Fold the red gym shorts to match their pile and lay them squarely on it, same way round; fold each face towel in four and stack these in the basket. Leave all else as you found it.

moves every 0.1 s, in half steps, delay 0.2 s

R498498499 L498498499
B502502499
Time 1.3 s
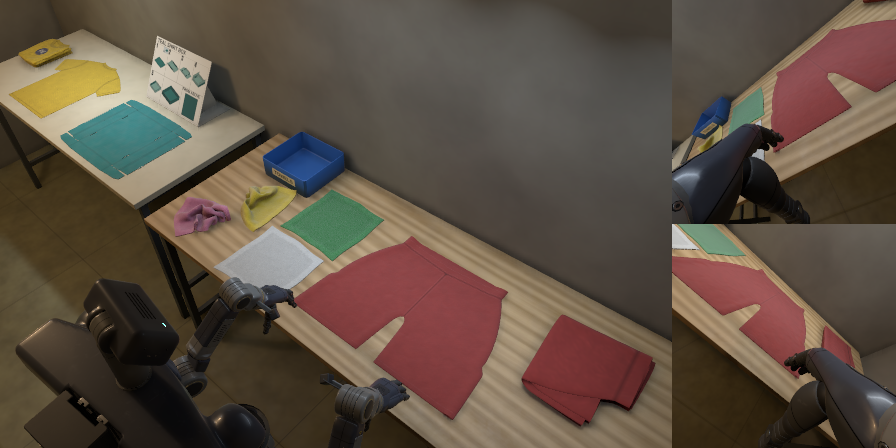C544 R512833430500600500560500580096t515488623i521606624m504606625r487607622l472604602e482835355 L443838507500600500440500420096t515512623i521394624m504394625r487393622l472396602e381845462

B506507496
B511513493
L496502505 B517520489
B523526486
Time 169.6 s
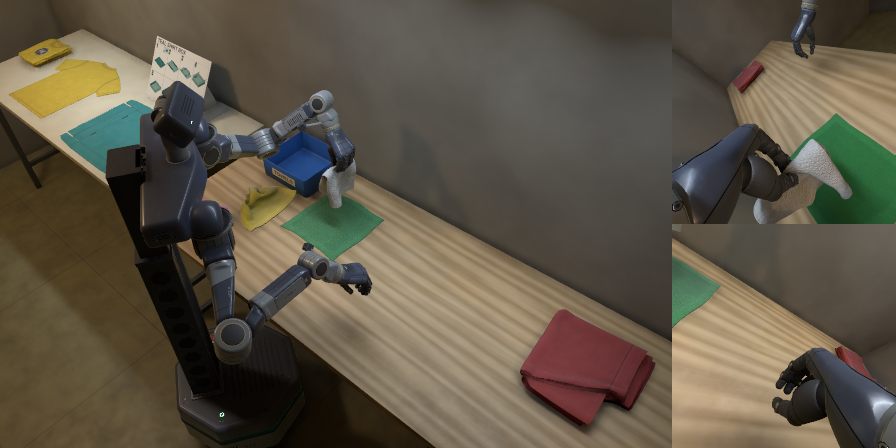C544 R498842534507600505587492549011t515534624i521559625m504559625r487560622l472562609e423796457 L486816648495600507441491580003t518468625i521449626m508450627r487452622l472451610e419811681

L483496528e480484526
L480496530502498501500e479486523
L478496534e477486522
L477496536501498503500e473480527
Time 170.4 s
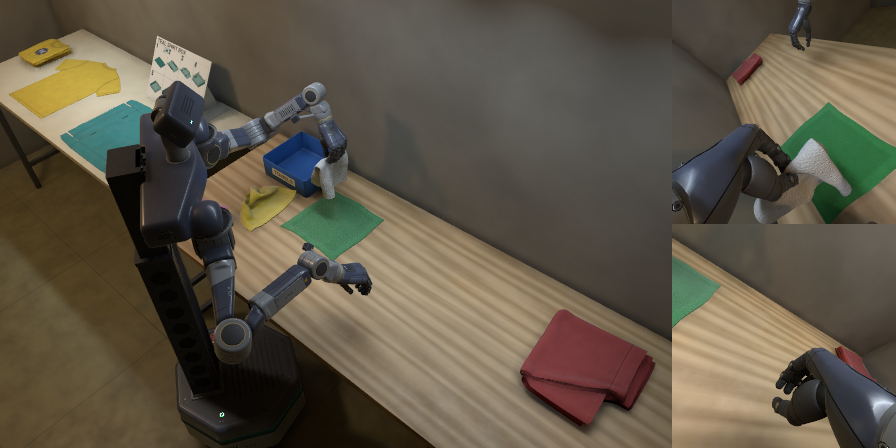C544 R498842534507600505587492549011t515534624i521559625m504559625r487560622l472562609e423796457 L478815662492599510438487578003t518468625i521449626m508450627r487452622l472451610e407804691

L469496550503498503500e463476525
L468496552503498503500e464480521
L469496554503496503500e460476521
L469496554505496502500e461474520
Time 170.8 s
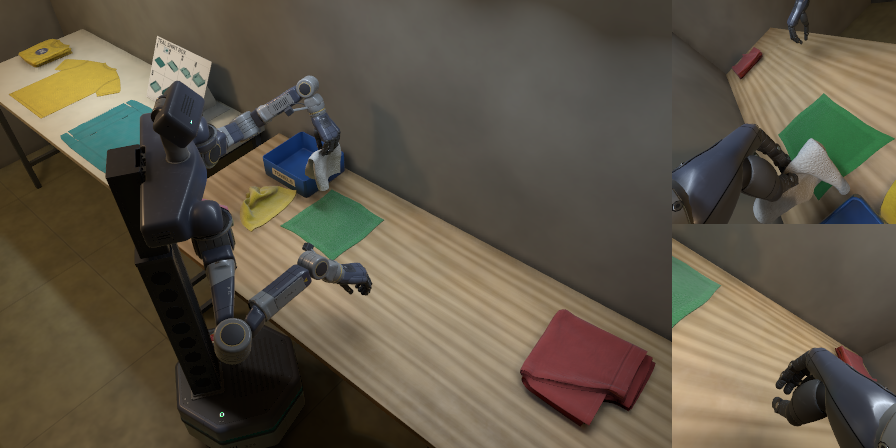C544 R498842534507600505587492549011t515534624i521559625m504559625r487560622l472562609e423796457 L471814673490599511437485576003t518468625i521449626m508450627r487452622l472451610e399800696

L467496555505496502500e466484513
L467496555503496503500e464480512
L469498554503496503500e463470514
L469498554504496502500e469478510
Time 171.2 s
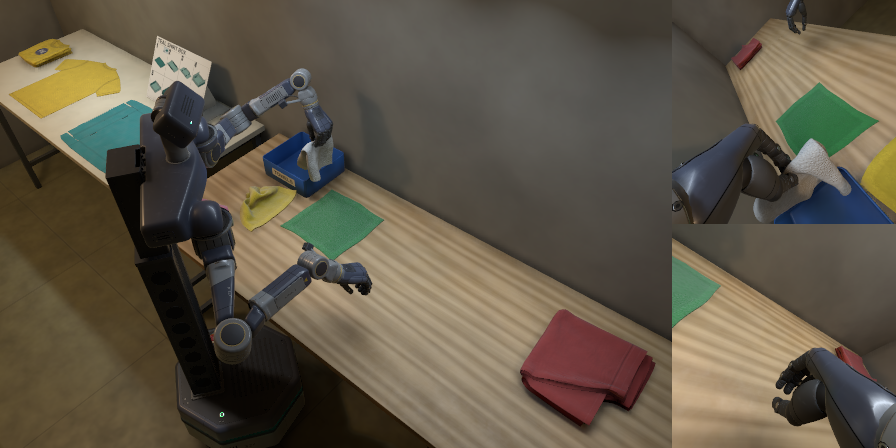C544 R498842535507600504587492549011t515534624i521559625m504559625r487560622l472562609e423796457 L464813687487598514435481573003t518468625i521449626m508450627r487452622l472451610e390795700

L467498553504496502500e475488506
L468498552505496504500
L471498551505496504500e480486504
L474498548505496504500e475472506
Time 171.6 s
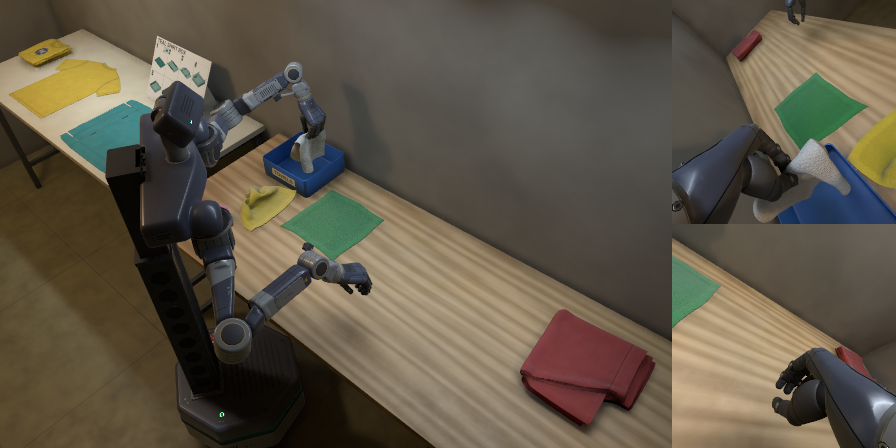C544 R498842535507600504587492549011t515534624i521559625m504559625r487560622l472562609e423796457 L458813698485598516433478571003t518468625i521449626m508450627r487452622l472451610e383792702

L473500545506494505500e475468506
L474498543505494504500
L476498540505496504500
L479498537505496504500
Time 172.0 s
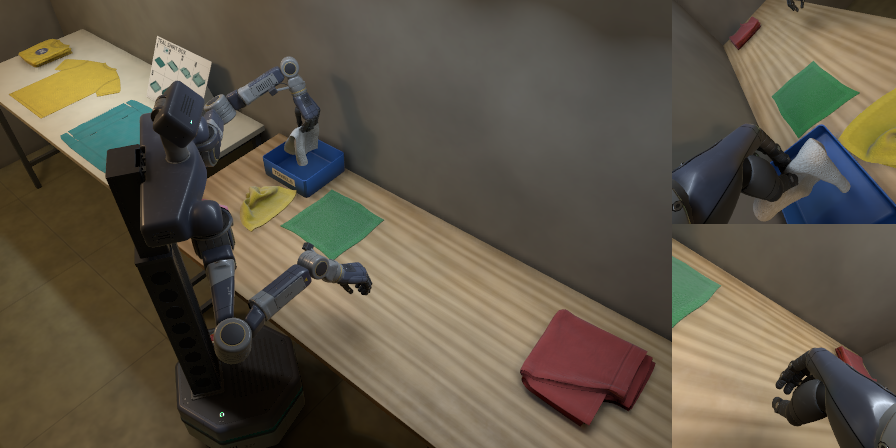C544 R498842535507600504587492549011t515534624i521559625m504559625r487560622l472562609e423795457 L452813709481597518431474567003t517469625i521450626m508450626r487452622l472451610e378787703

L481498533505496504500
L482498529
L484500526503498503500
L487498520
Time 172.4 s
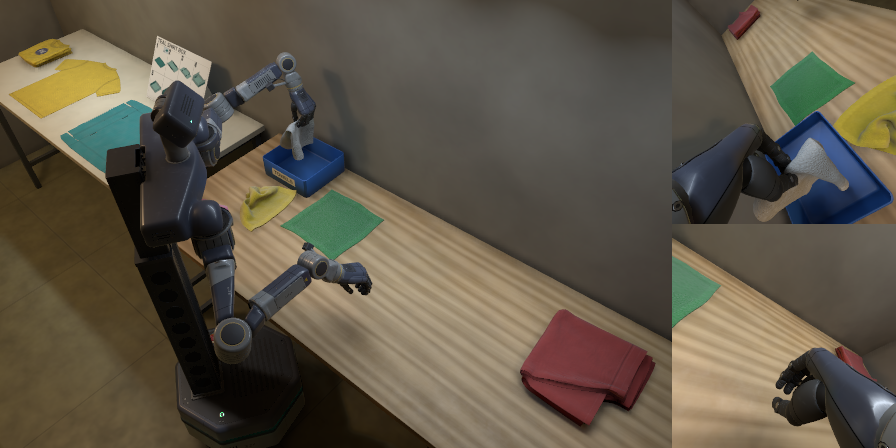C544 R498842535507600504587492549011t515534624i521559625m504559625r487560622l472562609e423796457 L448813717478596520430471565003t517469625i521450626m508450626r487452622l472451610e377785703

L491498511502498501500
hold
hold
hold
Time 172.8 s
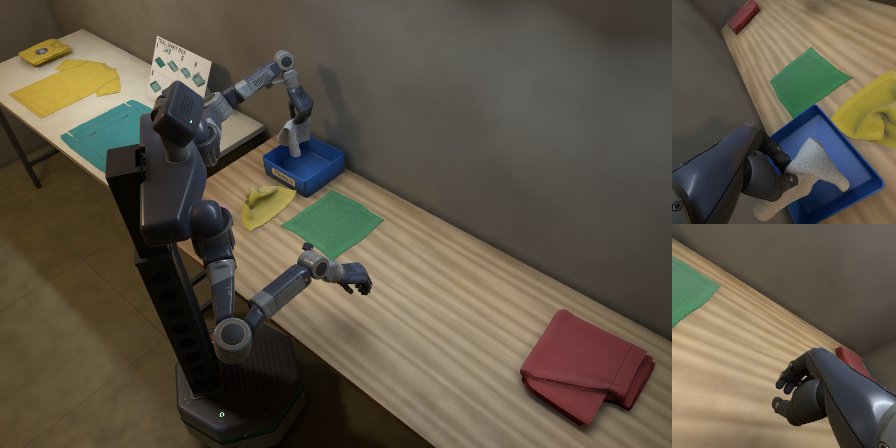C544 R498842535507600504587492549011t515534624i521559625m504559625r487560622l472562609e423796457 L446813720477595521429469564003t517469625i521450626m508450626r487452622l472451610e376785703

hold
hold
L499498497
hold
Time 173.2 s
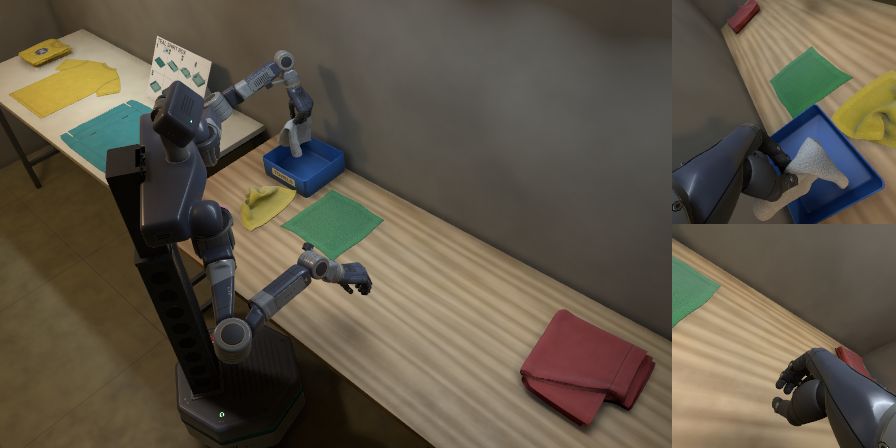C544 R498842535507600504587492549011t515534624i521559625m504559625r487560622l472562609e423796457 L446813720477595521430469564003t517469625i521450626m508450626r487452622l472451610e376785703

L499498497
hold
hold
hold
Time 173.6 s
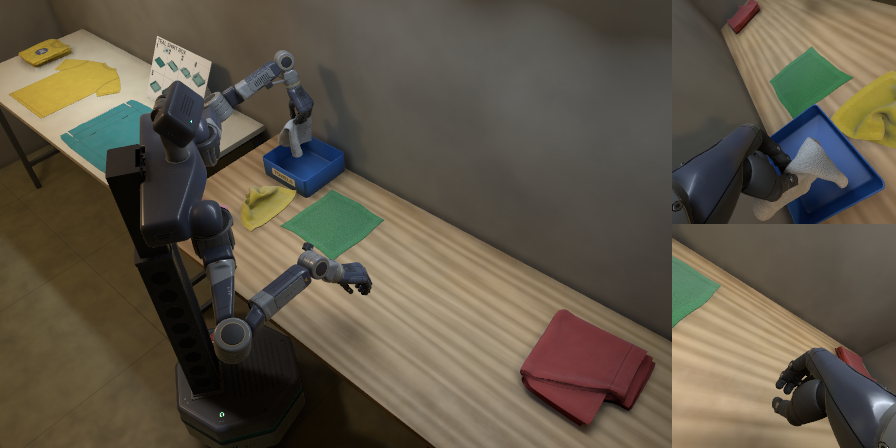C544 R498842535507600504587492549011t515534624i521559625m504559625r487560622l472562609e423796457 L446813719477595521430469564003t517469625i521450626m508450626r487452622l472451610e376785703

hold
hold
hold
hold
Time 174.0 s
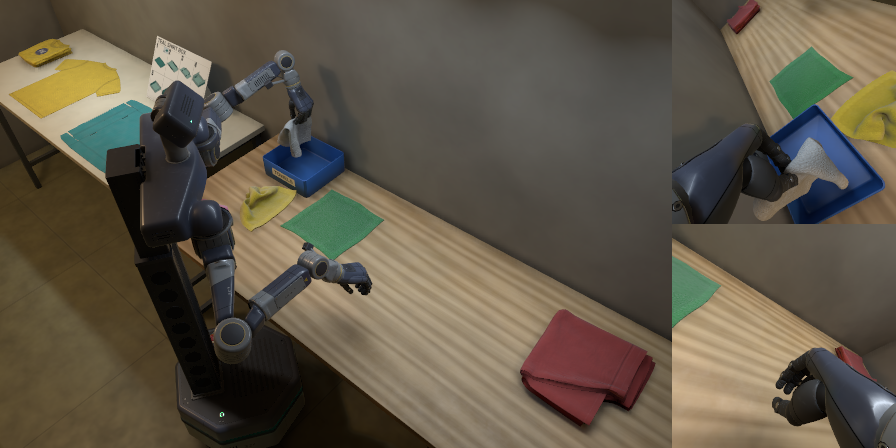C544 R498842535507600504587492549011t515534624i521559625m504559625r487560622l472562609e423796457 L446813719477595521430469564003t517469625i521450626m508450626r487452622l472451610e376785703

hold
hold
hold
hold
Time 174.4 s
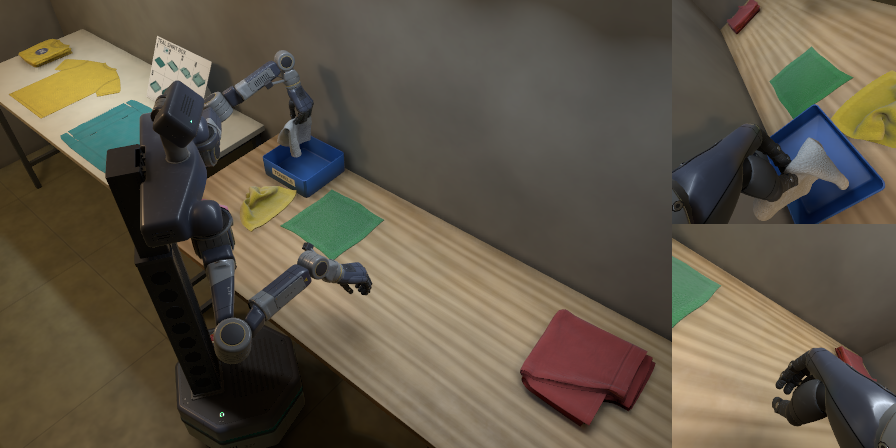C544 R498842535507600504587492549011t515534624i521559625m504559625r487560622l472562609e423796457 L446813719477595521430469564003t517469625i521450626m508450626r487452622l472451610e376785703

hold
hold
hold
L498500499
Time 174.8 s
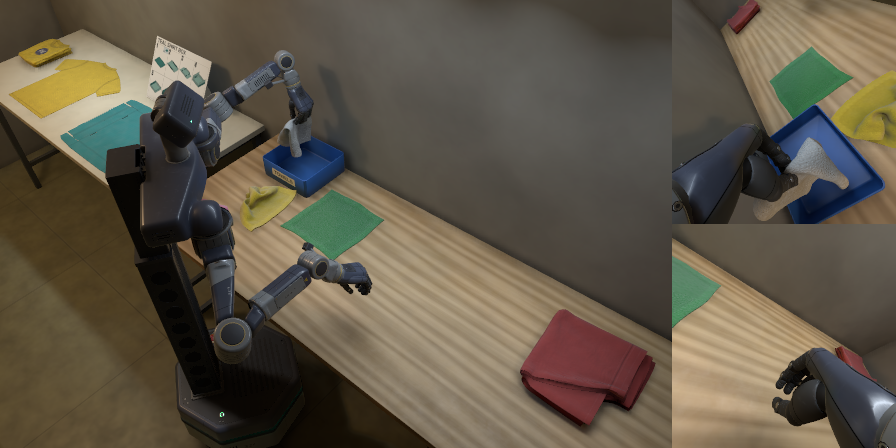C544 R498842535507600504587492549011t515534624i521559625m504559625r487560622l472562609e423796457 L446813719477595521430469564003t517469625i521450626m508450626r487452622l472451610e376785703

L499504497
L497510497
L496512498
L496514498
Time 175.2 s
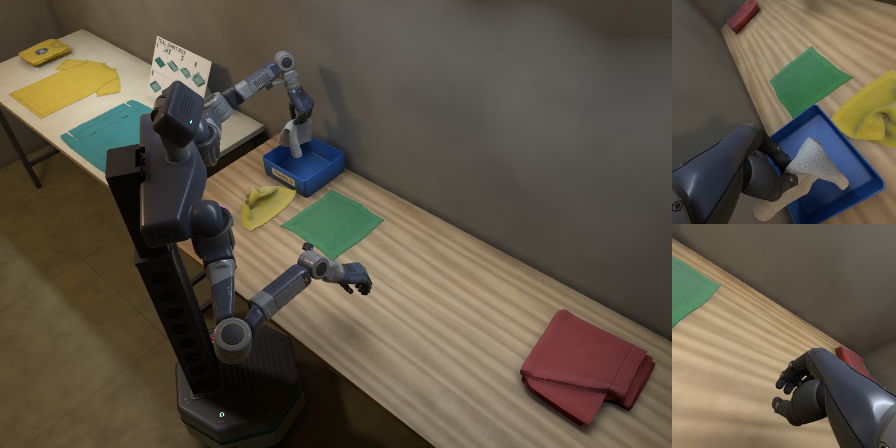C544 R498842535507600504587492549011t515534624i521559625m504559625r487560622l472562609e423796457 L446815719477595521430469564003t517469625i521450626m508450626r487452622l472451610e376786703

L496514498502500501500e494502499
L496516498
L496516498
L496516498
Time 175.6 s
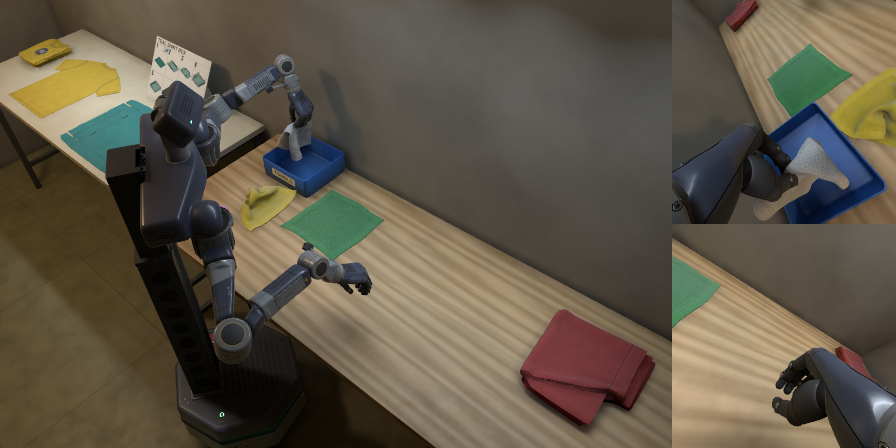C544 R498842535507600504587492549011t515534624i521559625m504559625r487560622l472562609e423796457 L446818719477595521430468564003t517469625i521450626m508450626r487452622l472451610e375787703

L496516498
L496518498501500503500
L496518498
L496518498
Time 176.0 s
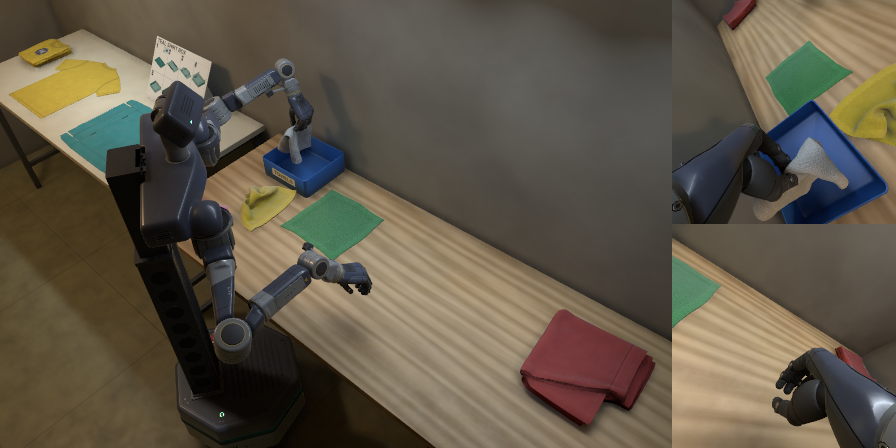C544 R498842535507600504587492549011t515534624i521559625m504559625r487560622l472562609e423796457 L445822719476595521430468564003t517469625i521450626m508450626r487452622l472451610e374789702

L496518500
L496518500502500501500
L494518499
L493518501502500501500
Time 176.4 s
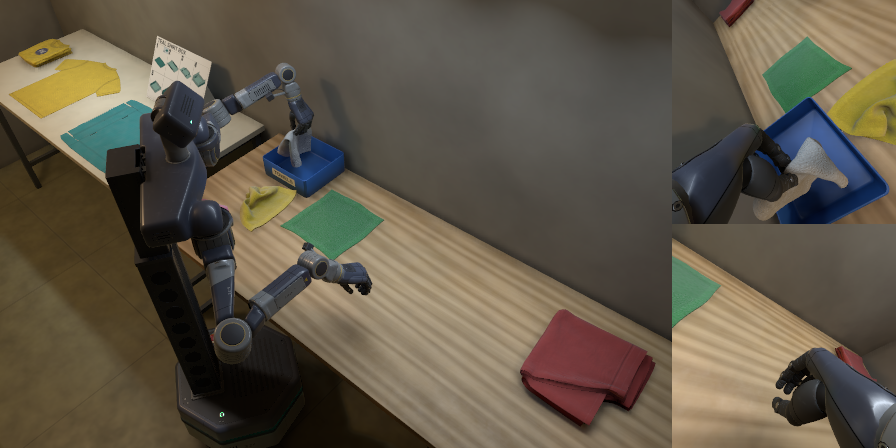C544 R498842535507600504587492549011t515534624i521559625m504559625r487560622l472562609e423796457 L445827719476594522430467563003t517469625i521450626m508450626r487452622l472451610e373792702

L495518502
L495518502502500501500
L492516503
L489514504503500503500e496498500
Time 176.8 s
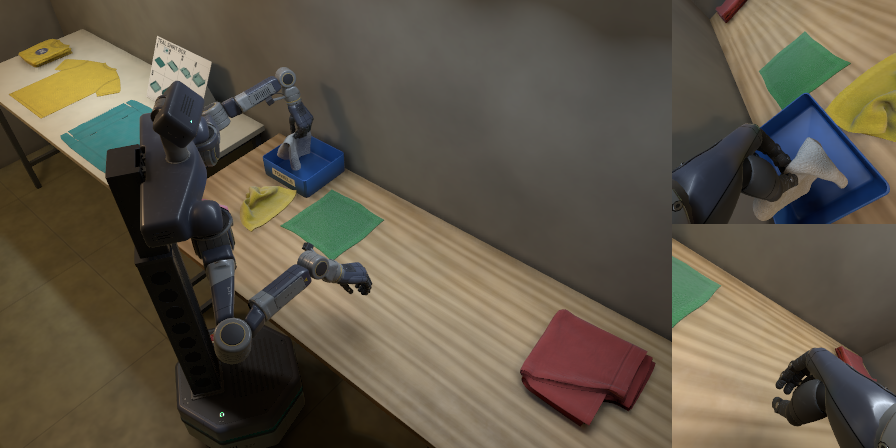C544 R498842535507600504587492549011t515534624i521559625m504559625r487560622l472562609e423796457 L444831720475594523430466563003t517469625i521450626m508450626r487452622l472451610e372794701

L485514509505500504500
L483512514505500504500
L479512517503500503500
L477512518503500503500
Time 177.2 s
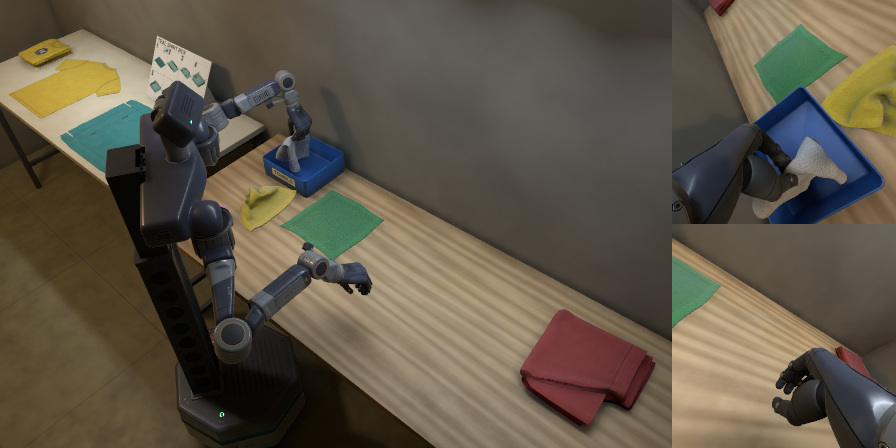C544 R498842535507600504587492549011t515534624i521559625m504559625r487560622l472562609e423796457 L441834722472593525431463562003t517469625i521450626m508450626r487452622l472451610e371795701

L476512520505500504500
L476512520505500504500
L480512515505500504500
L484514511505500504500
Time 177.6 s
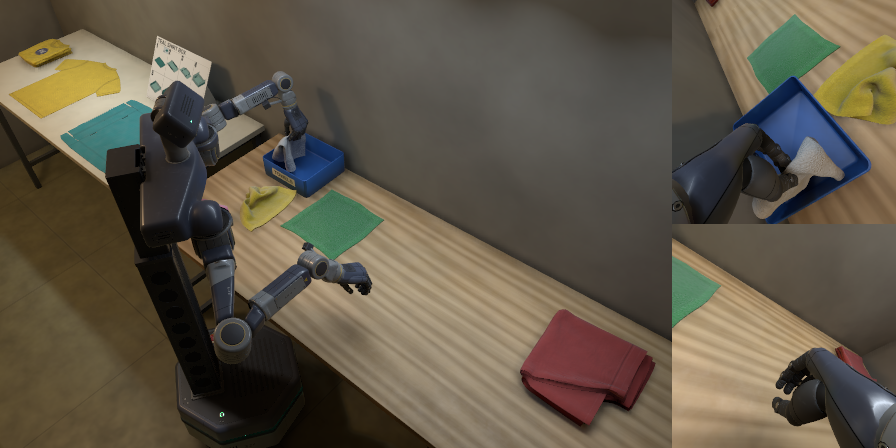C544 R498842535507600504587492549011t515534624i521559625m504559625r487560622l472562609e423796457 L436837727470591527432459561003t517469626i521450626m508450626r487453622l472451610e368795700

L491518505505500504500
L498522499505500504500
L502524496505500504500
L502524495505500504500
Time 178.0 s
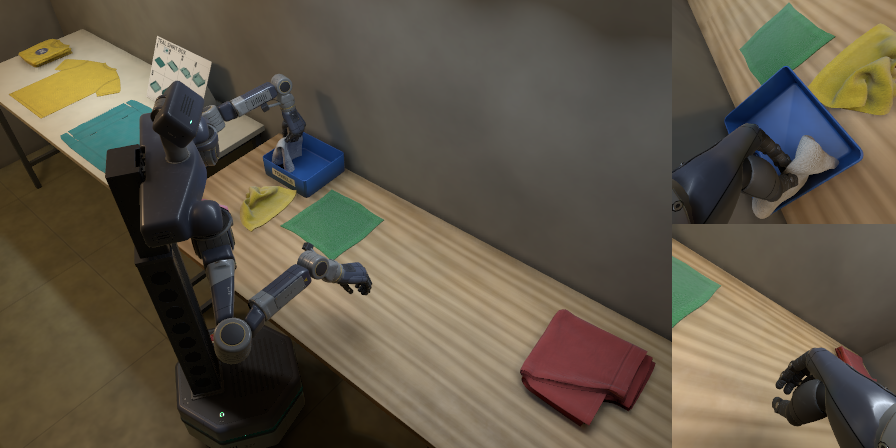C544 R498842535507600504587492549011t515534624i521559625m504559625r487560622l472562609e423796457 L434843729467589531434455560003t517469626i521450626m508451626r487453622l472451610e368797700

L506524492e504504500
L509522491
L509520489
L511520485
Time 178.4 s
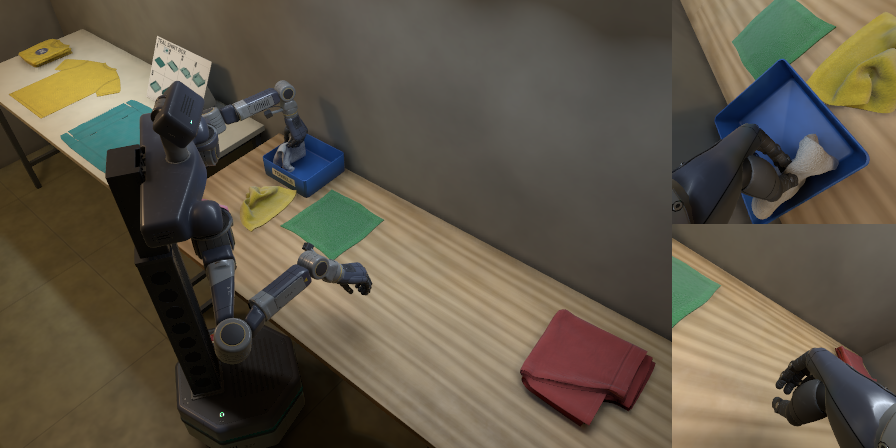C544 R498842535507600504587492549011t515534624i521559625m504559625r487560622l472562609e423796457 L435847727465588532435453559003t517469626i521450626m508451626r487453622l472451610e369798700

L514518484
L515516485
L514518484
L514518484
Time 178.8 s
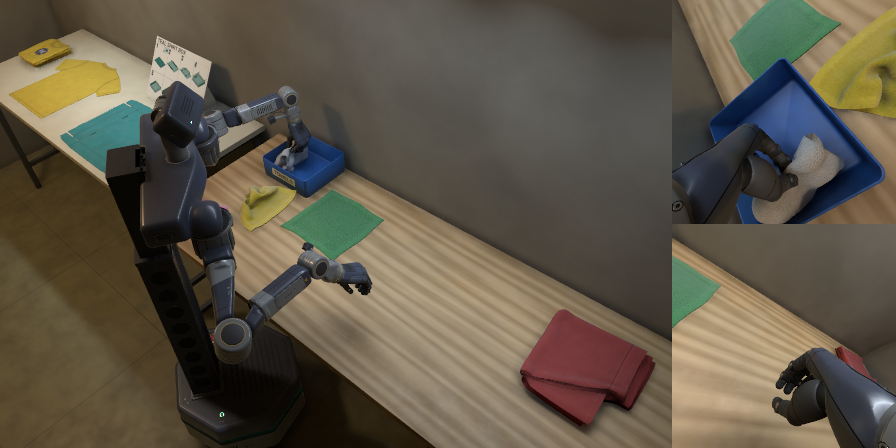C544 R498842535507600504587492549011t515534624i521559625m504559625r487560622l472562609e423796457 L439852724465588532435453559003t517469626i521450626m508451626r487453622l472451610e371801699

L514516484
L514516484
L513516486
L512514488
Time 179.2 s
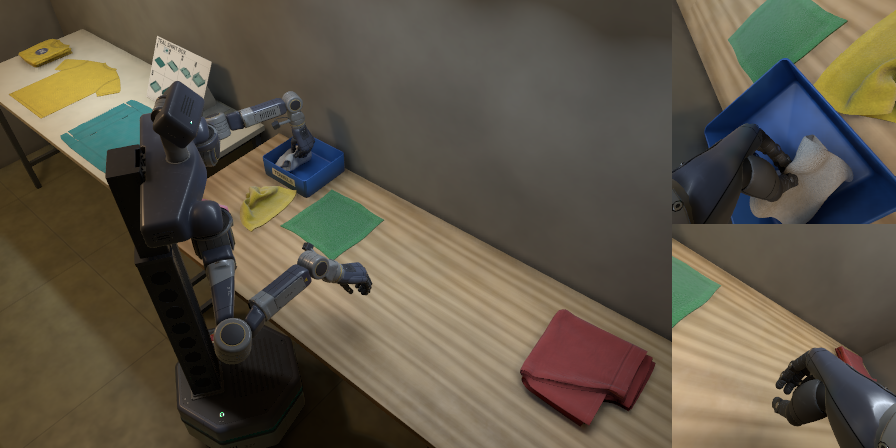C544 R498842535507600504587492549011t515534624i521559625m504559625r487560622l472562609e423796457 L442856721465588532435453559003t517469626i521450626m508451626r487453622l472451610e373803698

L510514487
L510514487
L512512488
L512512488
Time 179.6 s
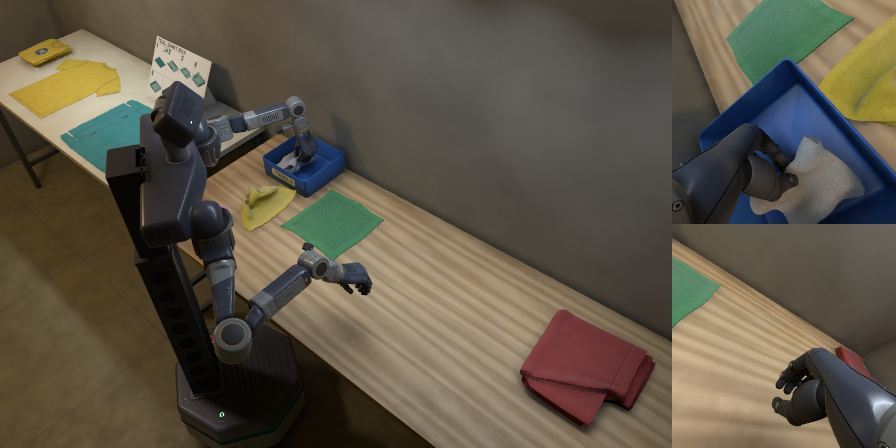C544 R498842535507600504587492549011t515534624i521559625m504559625r487560622l472562609e423796457 L445859719465588532435453559003t517469626i521450626m508451626r487453622l472451610e375805698

L509512489
L509512489
L509510489
L509510489e509498500
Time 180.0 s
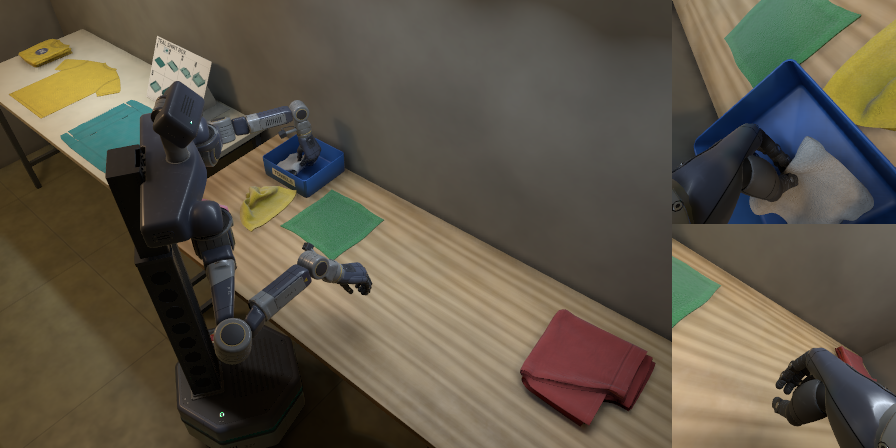C544 R498842535507600504587492549011t515534624i521559625m504559625r487560622l472562609e423796457 L448863716465588532435453559003t517469626i521450626m508451626r487453622l472451610e377806697

L509510491
L507510490
L507510490
L506508492
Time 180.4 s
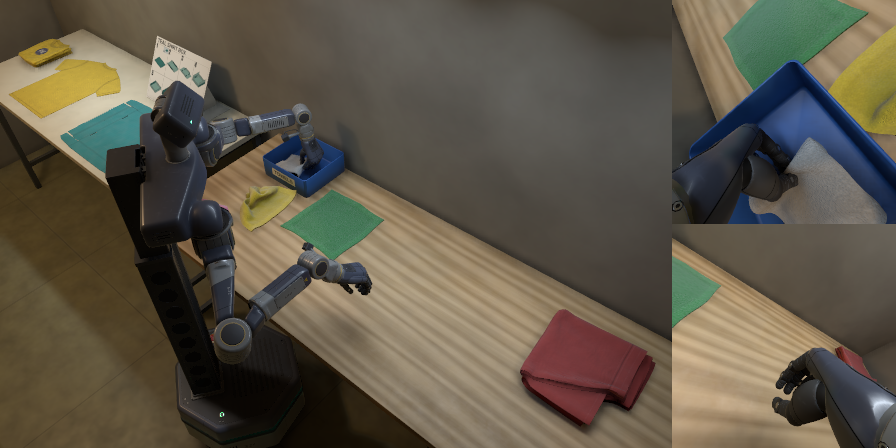C544 R498842535507600504587492549011t515534624i521559625m504559625r487560622l472562609e423796457 L450865714465588532435453559003t517469626i521450626m508451626r487453622l472451610e379807697

L506506492
L506506492
L505506494
L504506495
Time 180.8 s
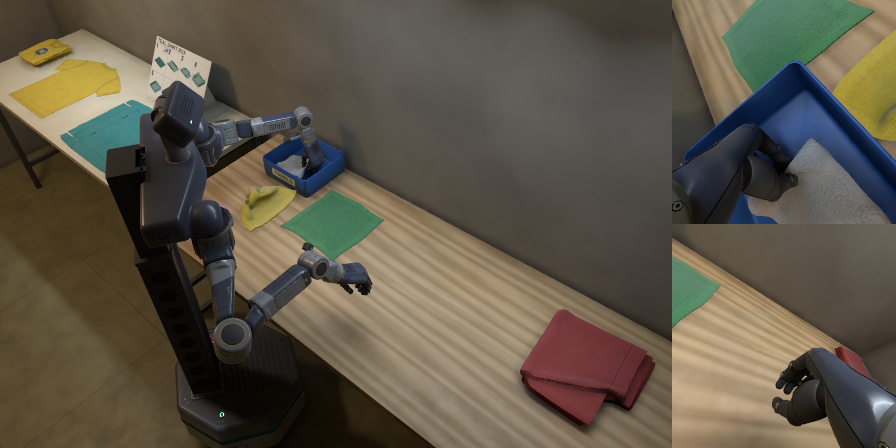C544 R498842535507600504587492549011t515534624i521559625m504559625r487560622l472562609e423796457 L452867712465588532435453559003t517469626i521450626m508451626r487453622l472451610e381808696

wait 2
L498500499
hold
Lt502464485i498518492
L498498499498500499500t500473490i499508497m496505497r500496500l499496500
Lt499490497i500496500m496495499r499486501l499490500
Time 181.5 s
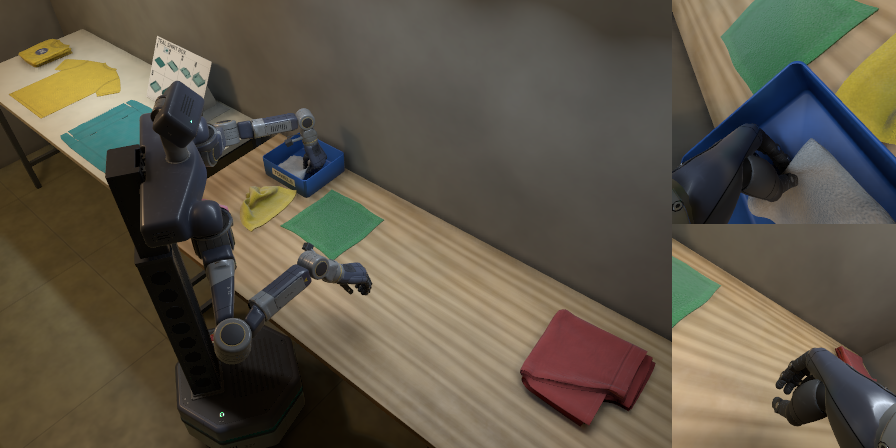C544 R498842535507600504587492549011t515534624i521559625m504559625r487560622l472562609e423796457 L453868712465588532435453559004t517469626i521450626m508450626r487453622l472451610e381808696

L499498497t498502499i500487501m497486499r500485501l499483501
L501498498t498504499i500485500m499487500r501490500l500487500
L501496498499500497500t498505499i500486498m499487499r501492499
Li500491498m500494499l501496499
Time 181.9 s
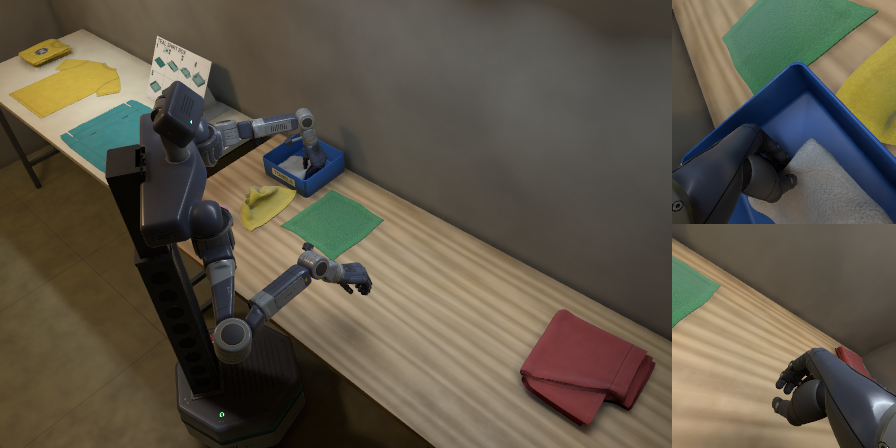C544 R498842535507600504587492549011t515534624i521559625m504559625r487560622l472562609e423796457 L453868712465588531435453560015t516470625i521440627m504439626r487439622l471436610e381808696

L499496497i500498499m500498499
Lt500499500i500502500m500501500
Lt501497500i500499500m500499500r500502500l500501500
Lt501493499i500500499m500500499l500502500
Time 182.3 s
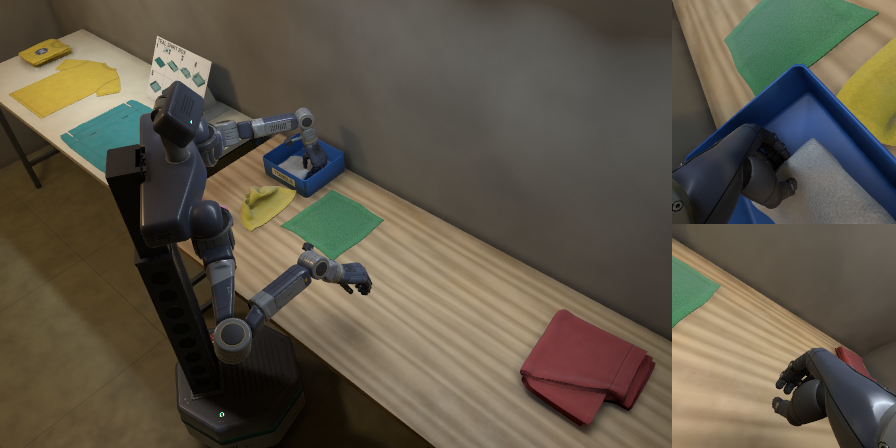C544 R498842535507600504587492549011t515534624i521559625m504559625r487560622l472562609e423796457 L453867711466589531434454560025t514473624i521433625m504433625r487434622l472432609e381808696

Lt501489498i500502500m500502500r500503500
Lt501490498i500504500m500502500
Lt501492498i500504500m500502500
Lt500496499m500502499r500502500l500502500
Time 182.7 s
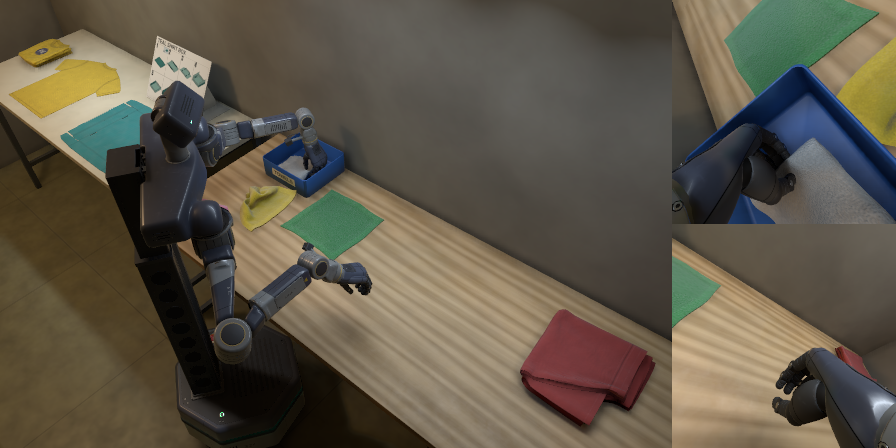C544 R498842535507600504587492549011t515534624i521559625m504559625r487560622l472562609e423796457 L453867711466589531434454560014t516464623i521434625m504434625r487437622l472434609e381808696

Lt499500500i500501500m500502500l500503500
Lt500502501i500499500m500501500
L499498497498500499500t500504501r500501500
L501492498497500497500r500501500
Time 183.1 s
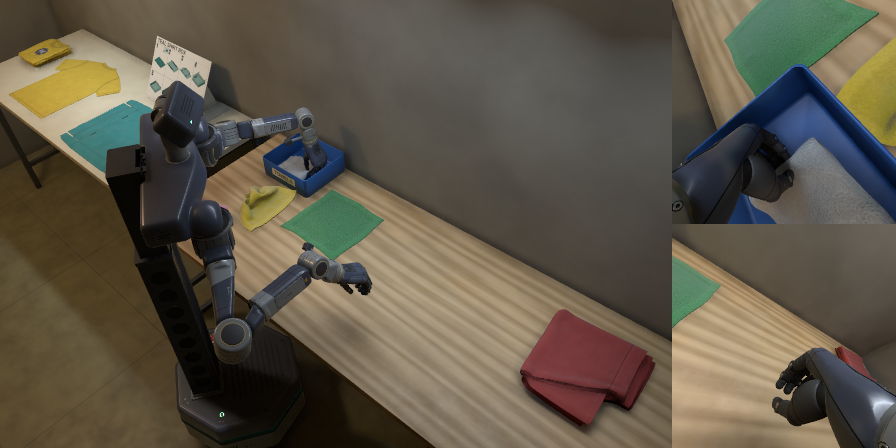C544 R498842535507600504587492549011t515534624i521559625m504559625r487560622l472562609e423796457 L453867711466589531434454560011t516462623i521436625m504436625r487438622l472437609e381808696

L502486496496500494500t500503501
L502482495494500493500
L502480495493500492500t500502501i500499501m500499501
L504476495491500491500t500506501m500498501r500495500l500495500
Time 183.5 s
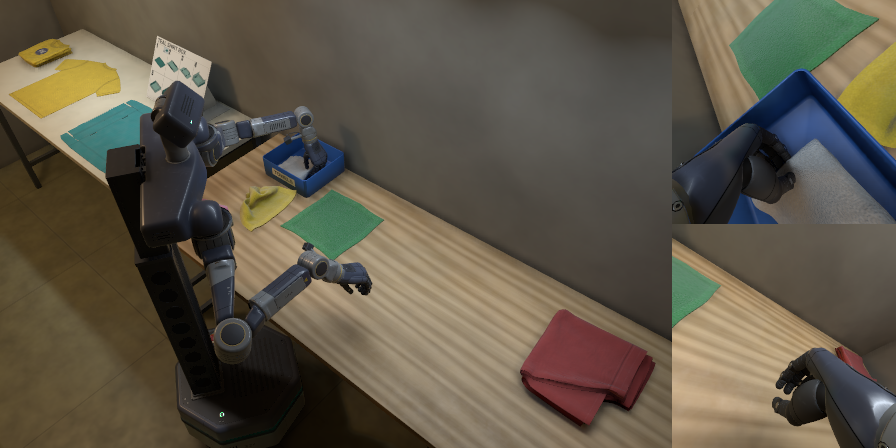C544 R498842535507600504587492549011t515534624i521559625m504559625r487560622l472562609e423796457 L454865711470591528433459561015t515466624i521435625m504436625r487439621l472437609e380809696

L502470496491500491500
L500464496493500492500r500495500
L499460497494500493500e492484507
L499456497494500493500
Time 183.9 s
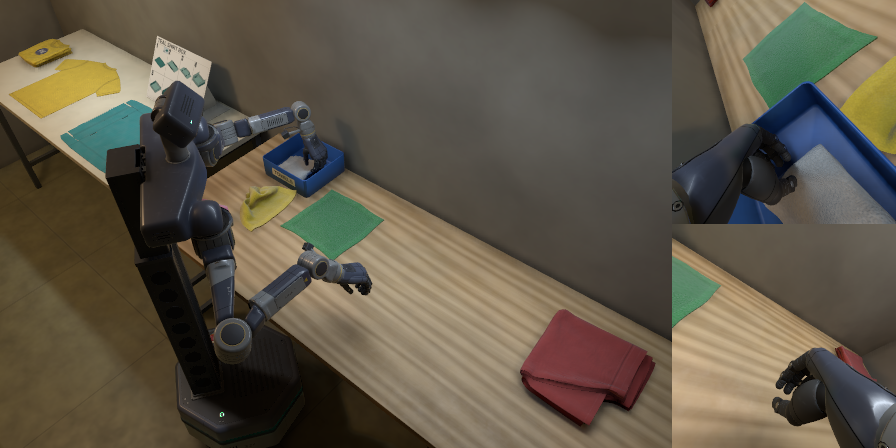C544 R498842535507600504587492549011t515534624i521559625m504559625r487560622l472562609e423796457 L455859709476594522430467564022t515471625i521434626m504434625r487435621l472432609e378808696

L497454497494498493500
L497454497493496492500
L495456496493496492500
L494458493494496493500
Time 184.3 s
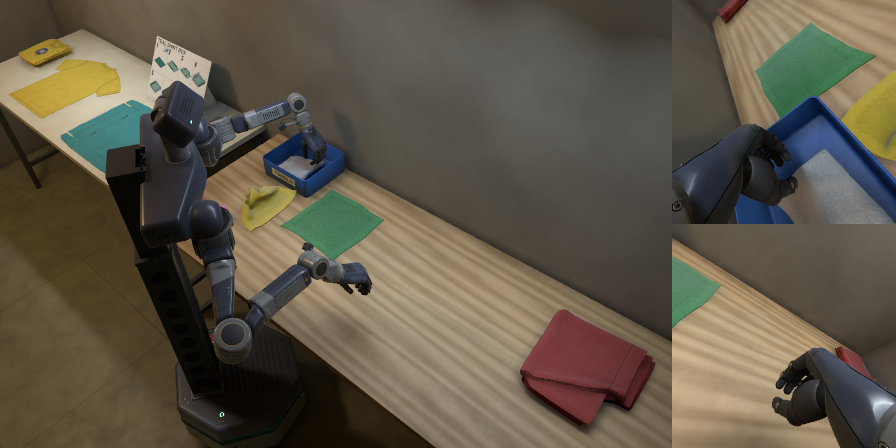C544 R498842535507600504587492549011t515534624i521559625m504559625r487560622l472562609e423796457 L455849709481597517428474564022t515472625i521434626m504434625r487434622l472432609e376805698

L493460490496494494500
L493462490496494494500
L493466490494494495500
L493470490495496496500
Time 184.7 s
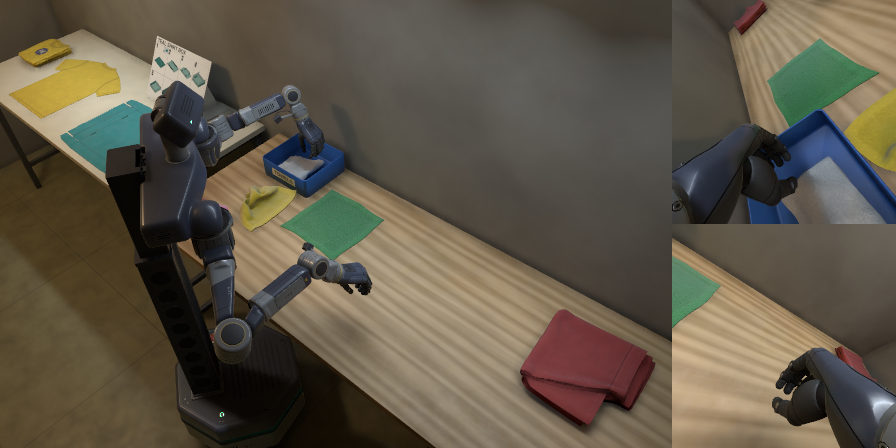C544 R498842535507600504587492549011t515534624i521559625m504559625r487560622l472562609e423796457 L454840707485598513424481562023t515472625i521434626m504434625r487434622l472432609e374805698

L493474492497496497500e489490504
L493476492497496497500
L494482495497498497500
L495490496
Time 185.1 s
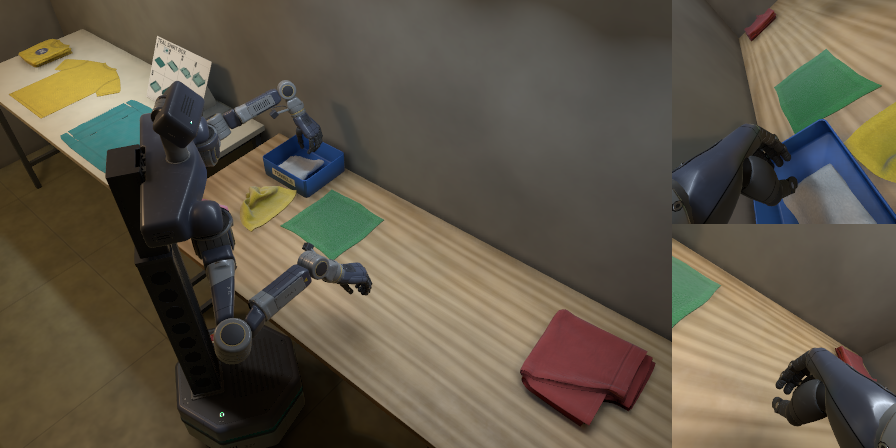C544 R498842535507600504587492549011t515534624i521559625m504559625r487560622l472562609e423796457 L453834705488599509421485560023t515472625i521434626m504434625r487434622l472432609e371803698

hold
hold
hold
B501498507
B503493522
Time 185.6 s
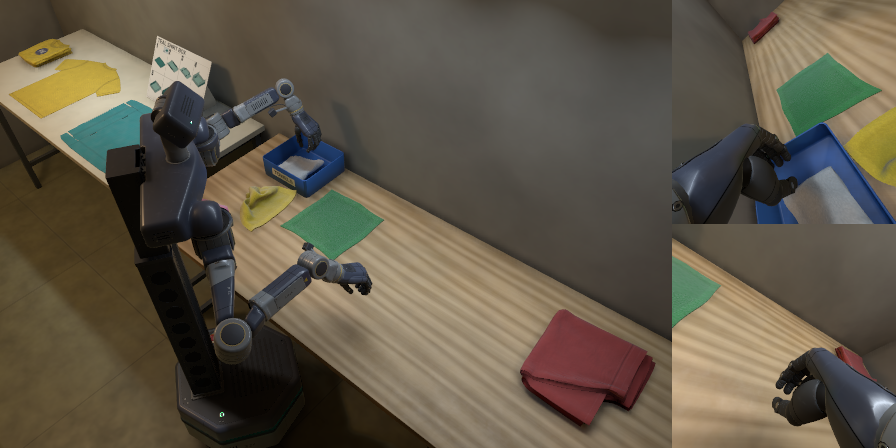C544 R498842535507600504587492549011t515534624i521559625m504559625r487560622l472562609e423796457 L453833705489599509421486560023t515472625i521434626m504434625r487434622l472432609e371803698

B505488540
B507484553
B508482561
B509481562
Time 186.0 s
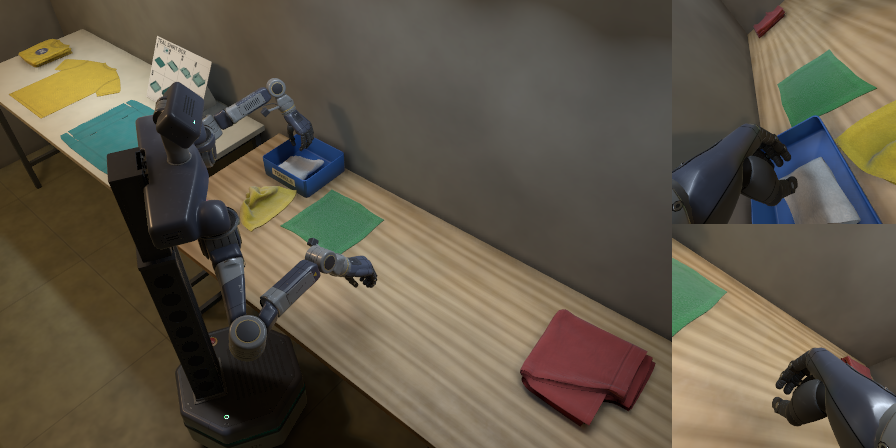C544 R504842545507600505581491558011t515534624i521559625m504559625r487560622l472562609e439796459 L441833709488599507415486551023t515472625i521434626m504434625r487433622l472432609e360803694

B508483558
B507486549
B504490535
L497500501 B502495517
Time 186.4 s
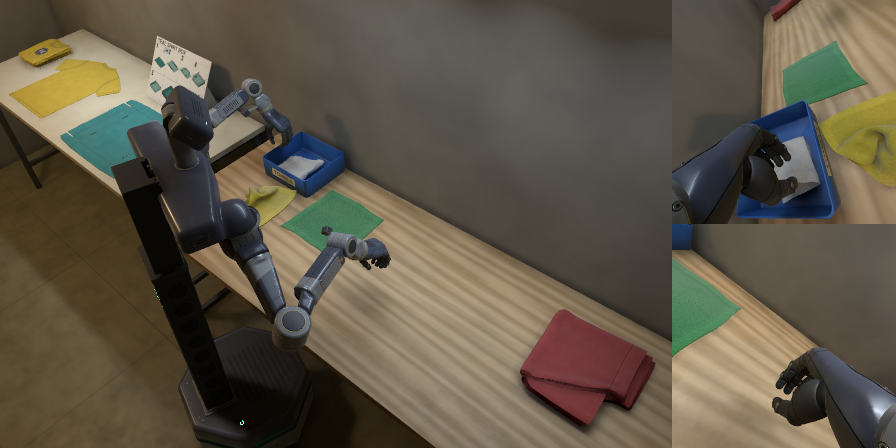C544 R513842563505600506569492572011t515534624i521559625m504559625r487560622l472562609e463796467 L421833713487599505407486535023t515472625i521434626m504434625r487433622l472432609e344803683

hold
hold
hold
hold
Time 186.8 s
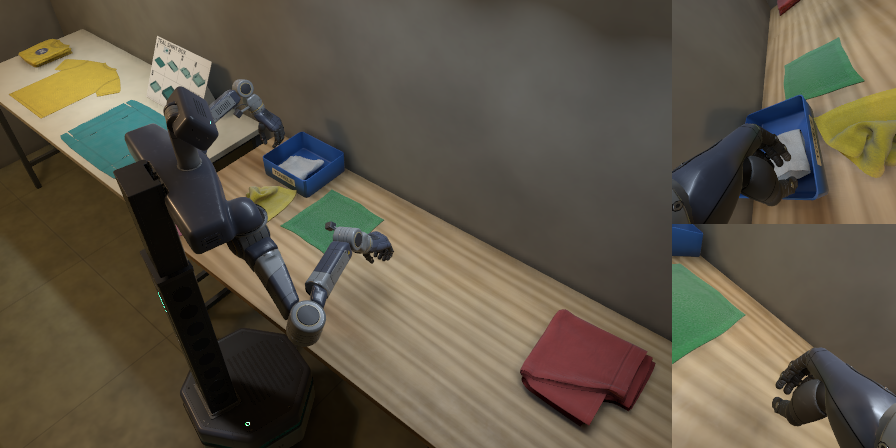C544 R513842566505600506567492574011t515534624i521559625m504559625r487560622l472562609e467796468 L418833713487599505406486532023t515472625i521434626m504434625r487433622l472432609e342803681

hold
hold
hold
R497498503t500498500i500502500m500502500r500502500l501502500 L498498479501496498500t500501500l501499500
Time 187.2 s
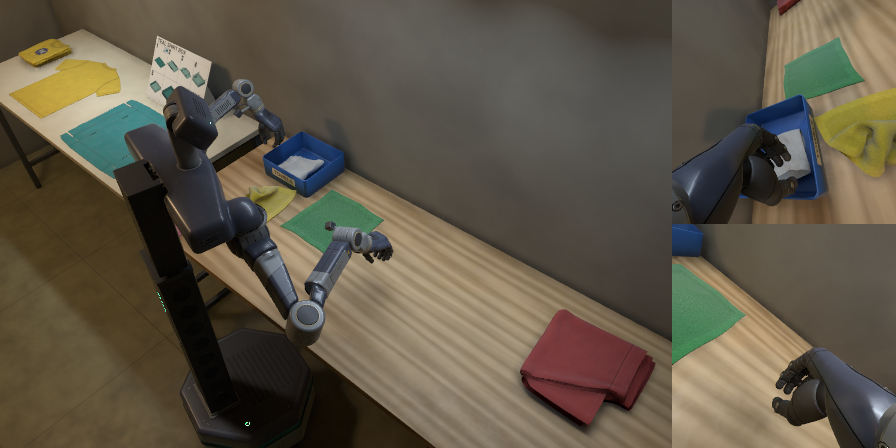C544 R514842566505600506567492574011t515534624i521559625m504559625r487560622l472562609e467796469 L418833713487599505406486532023t515472625i521434626m504434625r487433622l472432609e342803682

R497498507t500490500i500511500m500511500r500509500l500509500 L499498458499492497500t500509500i500492500m500491500r500491500l501491500
R495500511500498500500t500482500i500517500m500516500r500517500l500518500 L498500446499490497500t500518500i500483500m500486500r500485500l500485500
R495500511t500477500i500523500m500520501r500521500l500520500 L499500443499488497500t500518500i500482500m500486500l500485500
R496500514501498503500m500515501 L499500438497488497500m500488500r500488500
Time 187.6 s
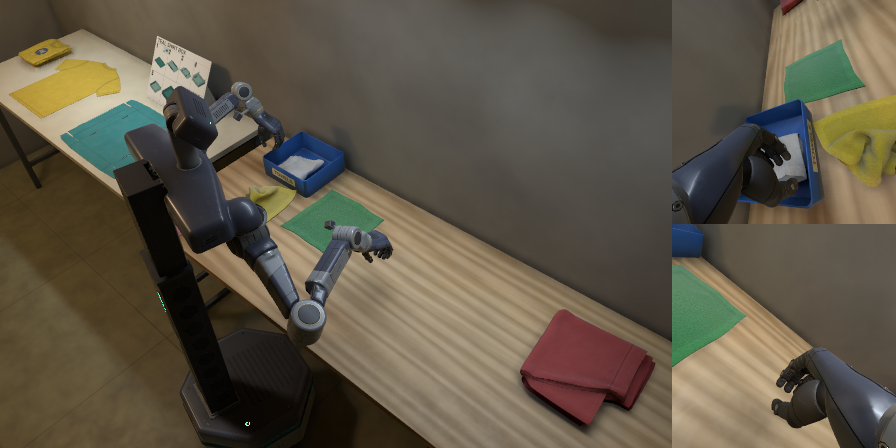C544 R513842568505600506566492574028t515525625i521569625m504569625r487569622l472571610e469796470 L418833706488599504405487528038t515479625i521426626m504427626r487426622l473424610e339807678

R494498517m500511500r500510499l501507500 L500500436497486497500l501496500e478520477
R493498521l501503500 L503502435497484497500l501498500e479516478
R490498522499498502500l500503500 L504502432497484497500l500498500
R489500524 L508502429498484495500l500498500
